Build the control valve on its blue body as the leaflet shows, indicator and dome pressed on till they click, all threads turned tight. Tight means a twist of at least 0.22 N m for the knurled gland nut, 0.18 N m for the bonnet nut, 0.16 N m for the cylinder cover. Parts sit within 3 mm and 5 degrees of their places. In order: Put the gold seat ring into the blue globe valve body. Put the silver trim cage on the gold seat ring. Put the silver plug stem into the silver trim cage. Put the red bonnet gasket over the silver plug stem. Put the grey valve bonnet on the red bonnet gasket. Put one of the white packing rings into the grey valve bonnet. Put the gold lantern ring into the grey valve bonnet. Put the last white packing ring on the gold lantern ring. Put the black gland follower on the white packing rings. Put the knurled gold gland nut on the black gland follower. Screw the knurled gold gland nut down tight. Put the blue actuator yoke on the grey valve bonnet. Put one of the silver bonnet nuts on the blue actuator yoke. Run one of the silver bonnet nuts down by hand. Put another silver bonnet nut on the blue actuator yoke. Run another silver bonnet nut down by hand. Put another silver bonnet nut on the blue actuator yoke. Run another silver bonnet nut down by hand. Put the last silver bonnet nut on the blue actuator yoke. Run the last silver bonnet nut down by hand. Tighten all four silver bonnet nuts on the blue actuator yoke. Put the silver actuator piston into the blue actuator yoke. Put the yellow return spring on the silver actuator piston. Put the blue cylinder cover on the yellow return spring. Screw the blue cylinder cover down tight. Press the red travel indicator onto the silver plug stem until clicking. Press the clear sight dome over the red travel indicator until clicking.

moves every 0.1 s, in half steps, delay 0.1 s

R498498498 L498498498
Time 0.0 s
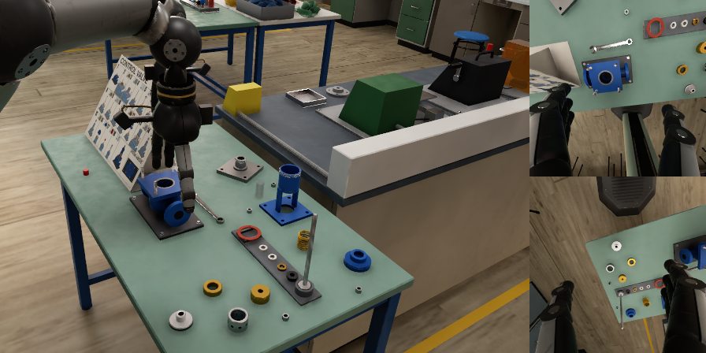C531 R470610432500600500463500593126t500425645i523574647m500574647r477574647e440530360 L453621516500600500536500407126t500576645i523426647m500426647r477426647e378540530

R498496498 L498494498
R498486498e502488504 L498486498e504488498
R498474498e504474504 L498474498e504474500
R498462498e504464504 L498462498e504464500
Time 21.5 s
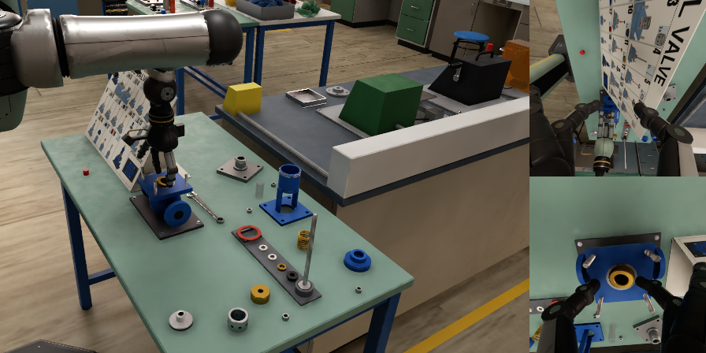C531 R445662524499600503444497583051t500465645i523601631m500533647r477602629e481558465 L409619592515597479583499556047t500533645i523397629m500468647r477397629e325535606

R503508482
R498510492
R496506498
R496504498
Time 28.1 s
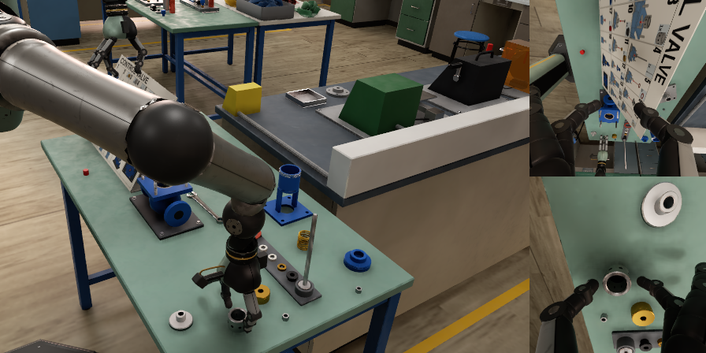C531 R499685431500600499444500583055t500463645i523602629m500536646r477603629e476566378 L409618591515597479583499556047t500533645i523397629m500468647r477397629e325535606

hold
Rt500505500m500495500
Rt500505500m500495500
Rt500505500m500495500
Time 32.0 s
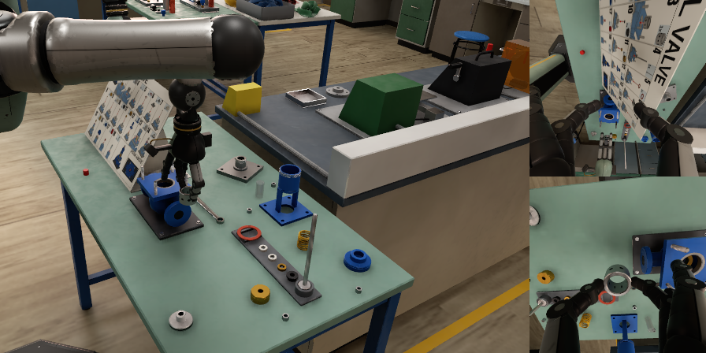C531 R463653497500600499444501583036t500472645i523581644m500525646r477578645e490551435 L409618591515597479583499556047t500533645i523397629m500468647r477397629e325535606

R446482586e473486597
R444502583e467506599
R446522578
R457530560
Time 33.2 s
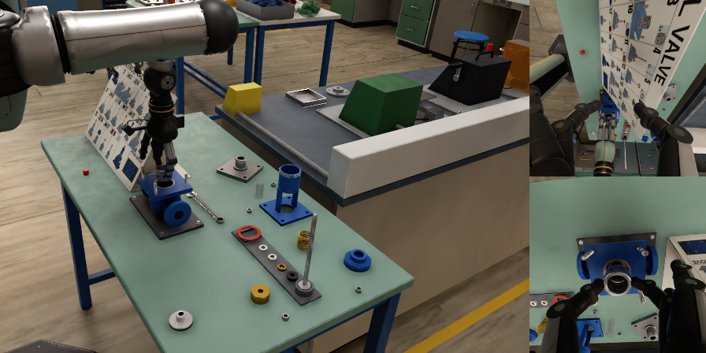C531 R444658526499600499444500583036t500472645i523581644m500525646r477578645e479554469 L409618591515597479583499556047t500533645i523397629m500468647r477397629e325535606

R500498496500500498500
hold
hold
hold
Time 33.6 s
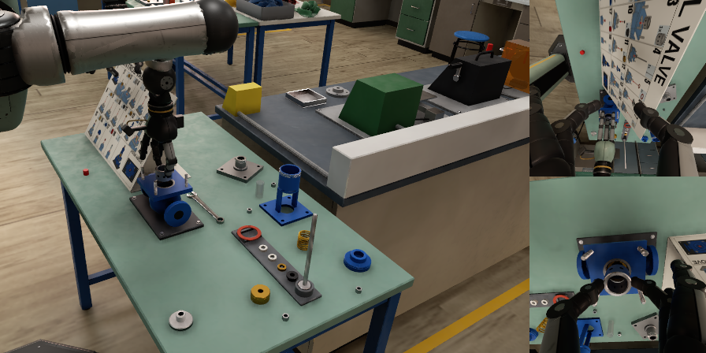C531 R444658526500600499444501583036t500472645i523581644m500525646r477578645e479554469 L409619591515597479583499556047t500533645i523397629m500468647r477397629e325535606

hold
hold
R500498496
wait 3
R500504496
R500512494
R500514496
R500514498
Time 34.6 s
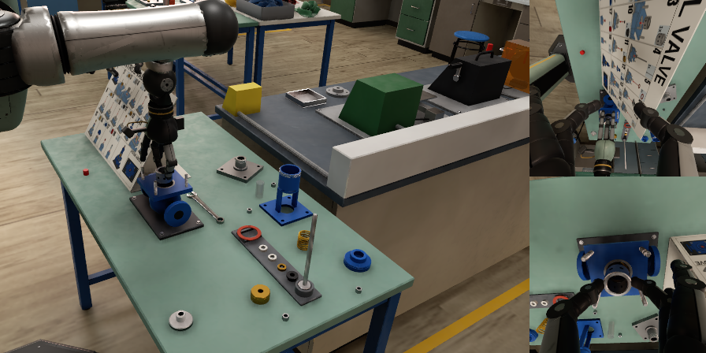C531 R444660525500600499444501583036t500472645i523581644m500525646r477578645e479555469 L409619591515597479583499556047t500533645i523397629m500468647r477397629e325535606

R500512498
R500512498
R498512496
R498512496
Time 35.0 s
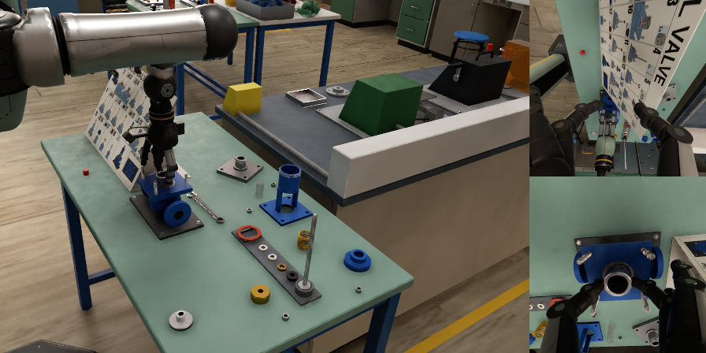C531 R445663526500600499444501583036t500472645i523581644m500525646r477578645e479557469 L409619591515597479583499556047t500533645i523397629m500468647r477397629e325535606

R500506496
hold
hold
Rt500508498m500487497
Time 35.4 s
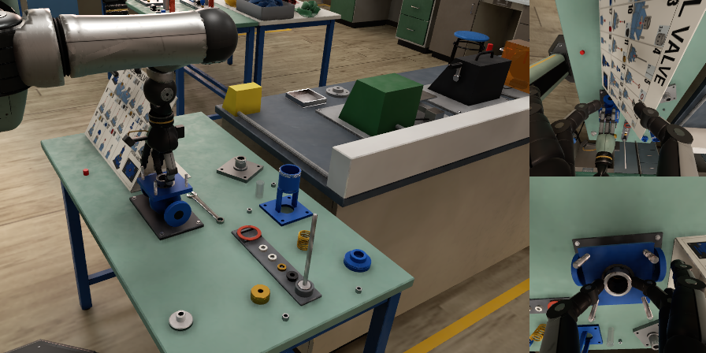C531 R444665525500600499444501583036t500472645i523581644m500526646r477578645e479558470 L409619592515597479583499556047t500533645i523397629m500468647r477397629e325535606

Rt500503499m500496499
Rt500499500m500501500
hold
Rt500499500
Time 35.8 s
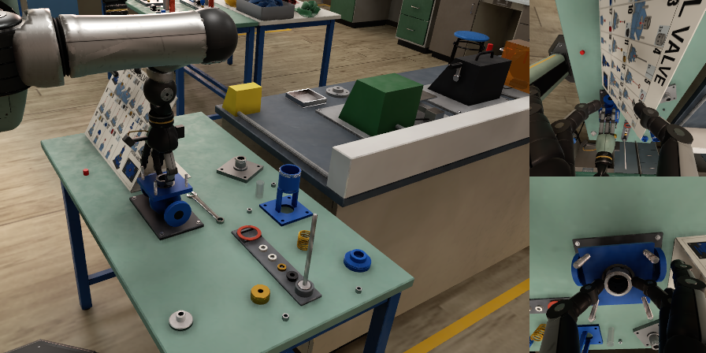C531 R445665525500600499444501583038t500472645i523581644m500527647r477578645e479558469 L409619591515597479583499556047t500533645i523397629m500468647r477397629e325535606

Rt500498500i500501499m500501500r500502499
Rt500496500i500508495m500504500r500509495
Rt500493500i500512492m500507500r500515491
Ri500516489r500519488
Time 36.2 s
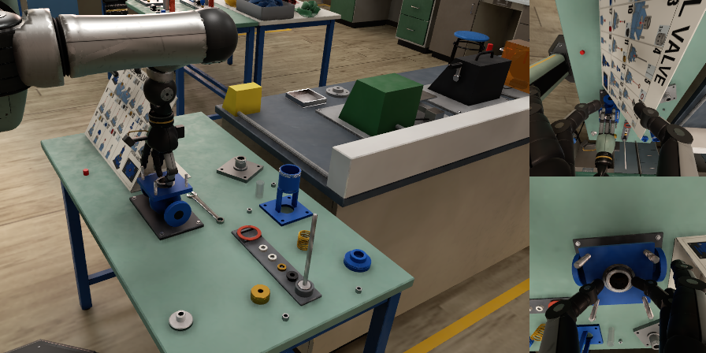C531 R445665525500600499444501583040t500470645i523582643m500528647r477580644e479558469 L409619591515597479583499556047t500533645i523397629m500468647r477397629e325535606

Rt500496500i500513491r500516490
Ri500510493r500511492
Ri500506495r500506495
Ri500503497r500503497
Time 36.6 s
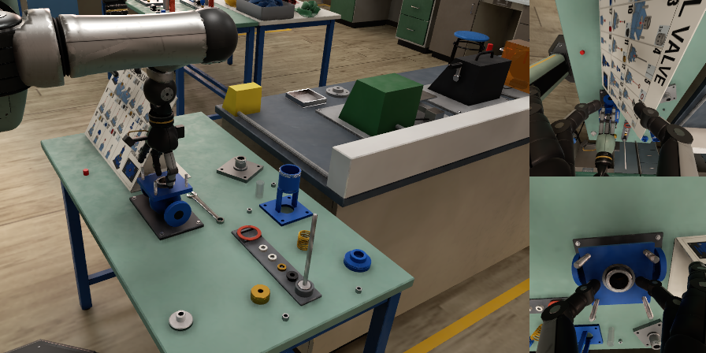C531 R445665525500600499444501583051t500465645i523599632m500534647r477599632e479558470 L409619591515597479583499556047t500533645i523397629m500468647r477397629e325535606

Rr500502498
hold
Ri500502498
hold
R500494498t500501500i500505496m500498500
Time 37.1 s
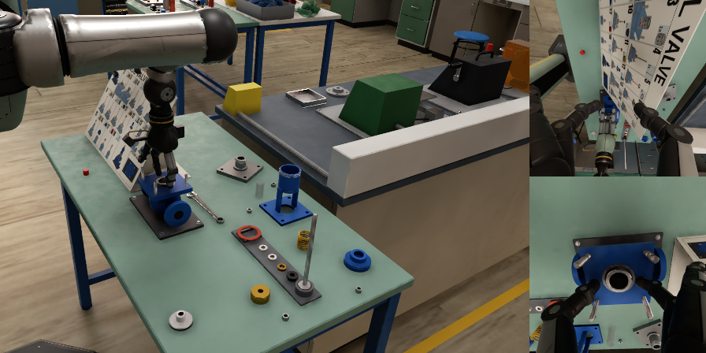C531 R445665525500600499444501583051t500465645i523598633m500534647r477602629e479558470 L409619591515597479583499556047t500533645i523397629m500468647r477397629e325535606

R502468496t500505500m500495500
R508440490500500502500t500508500m500491500
R525430473t500511500m500489500e516450463
R544432454t500501500m500498500
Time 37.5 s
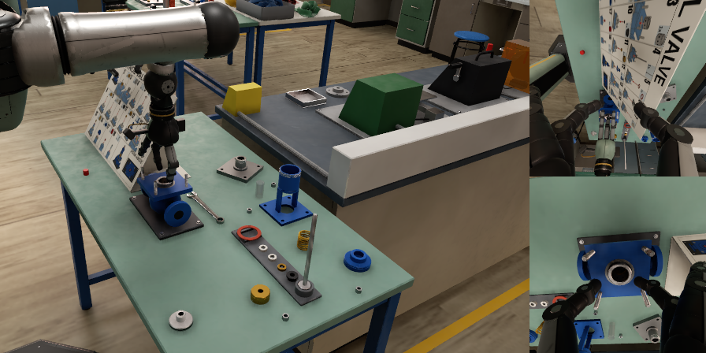C531 R445658525500600499444500583044t500468645i523601631m500530647r477602629e480554467 L409619592515597479583500556047t500533645i523397629m500468647r477397629e325535606

R557436445t500505499i500500499m500493498r500498502
R565442439t500501500i500501499m500498500r500501500e518436423
R567452437500500500500t500504500m500496500e512438422
R569454437t500504501m500497501e512460418
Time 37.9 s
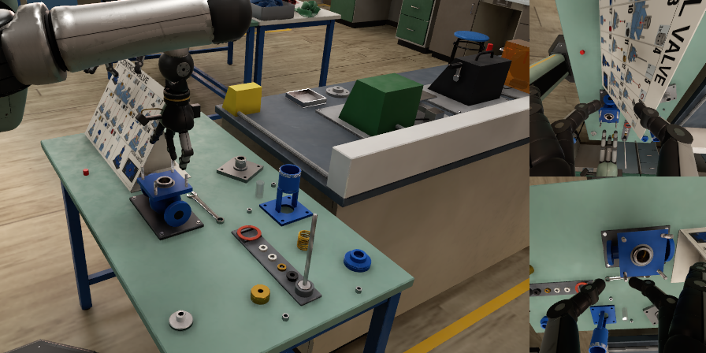C531 R456646516499600499444500583033t500473645i523600631m500524646r477602630e485542452 L409619591515597479583499556047t500533645i523397629m500468647r477397629e325535606

R569460435502500498500t500504500e510476414
R571464433504500494500m500496499r500499501
R573470431504500492500t500507498i500499500m500489497r500496503
R573472431504500490500t500501500i500502498m500498500r500499500
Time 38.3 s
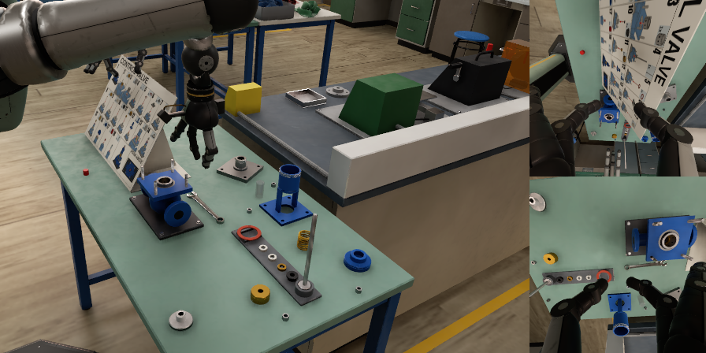C531 R473636501502600502444500583025t500477645i523601631m500520646r477603629e487535432 L409619591515597479583500556047t500533645i523397629m500468647r477397629e325535606

R573474431507500488500i500503497m500503501r500501499
R575478432507500488500i500504496e490500411
R575482432507502488500m500504501e486502415
R575484434507502488500i500504496e484510423
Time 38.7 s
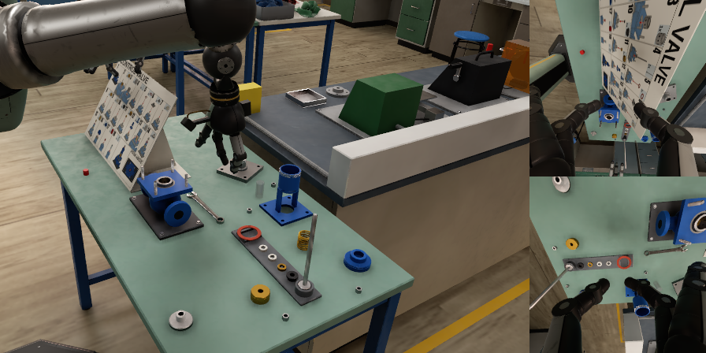C531 R491630486509599507444500583022t500479645i523599632m500519646r477603629e486534411 L409618591515597479583499556047t500533645i523397629m500468647r477397629e325535606

R577490434506500490500i500504496e481514429
R579494434i500504496e483520435
R579496436502500496500e486524449
R579502438
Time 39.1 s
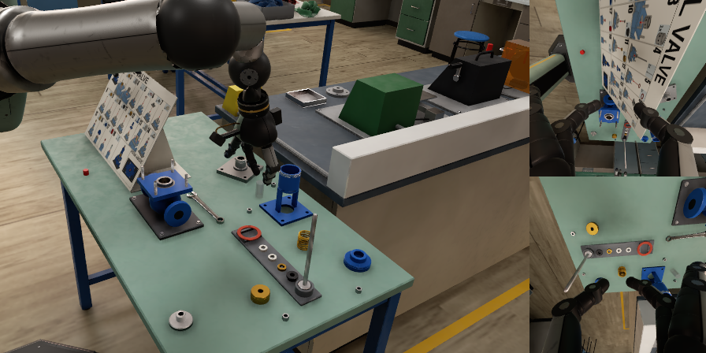C531 R506628474515598511444499583024t500478645i523598633m500520647r477603629e482537394 L409618591515597479583499556047t500533645i523397629m500468647r477397629e325535606

R579508442
R573514447i500504496
R562520459
R547520472
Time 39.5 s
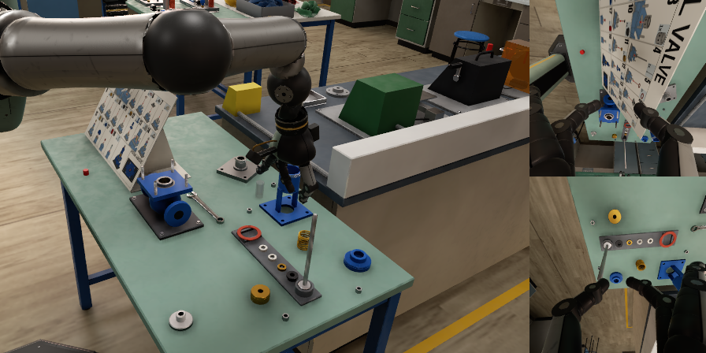C531 R527629459516598512444499583024t500478645i523598633m500520647r477603629e480542388 L409618591515597479583499556047t500533645i523397629m500468647r477397629e325535606

R531516481
R517508489i500504496
R506504494
hold
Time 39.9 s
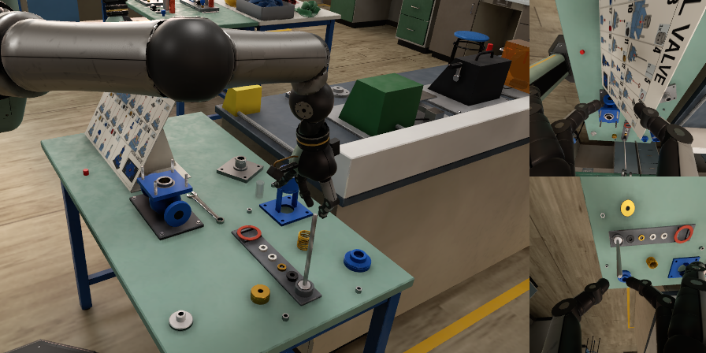C531 R535633455516598512444499583024t500478645i523598633m500520647r477603629e481544388 L409618591515597479583499556047t500533645i523397629m500468647r477397629e325535606

R498498500
Ri500504496
hold
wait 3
R496498502i500504497
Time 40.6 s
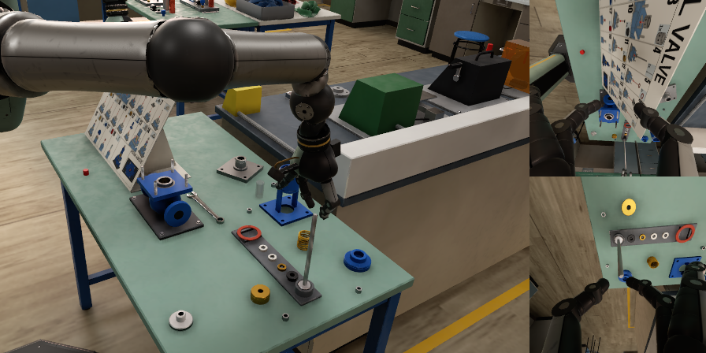C531 R535634455517598512444500583024t500478645i523597634m500520647r477603629e481544388 L409618591515597479583499556047t500533645i523397629m500468647r477397629e325535606

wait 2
Ri500504496
hold
R498500500i500504497
R498520504
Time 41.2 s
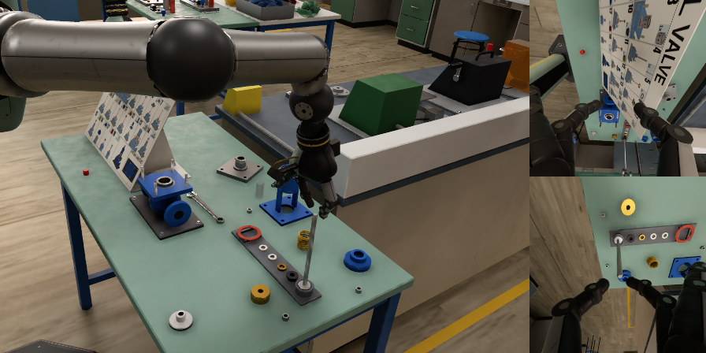C531 R535634455517598512444500583024t500478645i523599632m500520647r477603629e481544388 L409618591515597479583499556047t500533645i523397629m500468647r477397629e325535606

R498540506500500498500
R500552504i500501499
R500554500
R498554498
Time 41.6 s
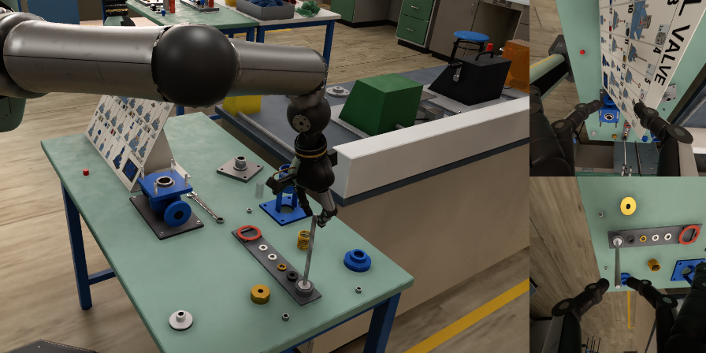C531 R535641457517598512444500583024t500478645i523603629m500520647r477603629e482547390 L409618591515597479583499556047t500533645i523397629m500468647r477397629e325535606

R496552498
R498548498
R498542498
R498528500
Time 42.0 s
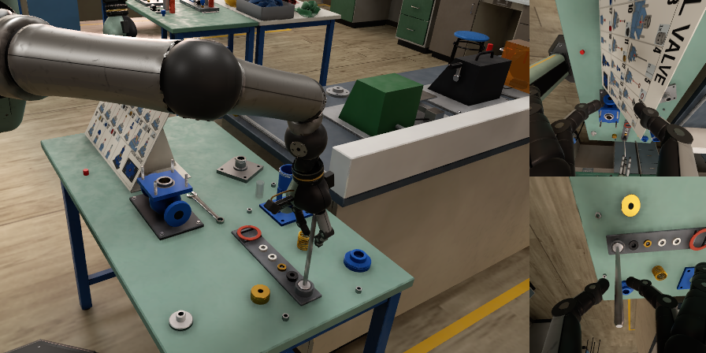C531 R535653456517598512444500583024t500478645i523602629m500520647r477603629e483551392 L409618591515597479583499556047t500533645i523397629m500468647r477397629e325535606

R498514500
hold
hold
hold
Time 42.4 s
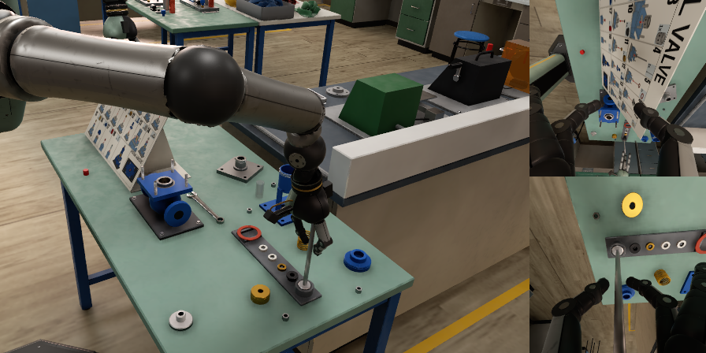C531 R535658457517598512444500583024t500478645i523602629m500520647r477603629e484553393 L409618591515597479583499556047t500533645i523397629m500468647r477397629e325535606

Rt500503500m500496500
Rt500504500m500495500
Rt500504500m500495500
Rt500504500m500495500
Rt500504500m500495500
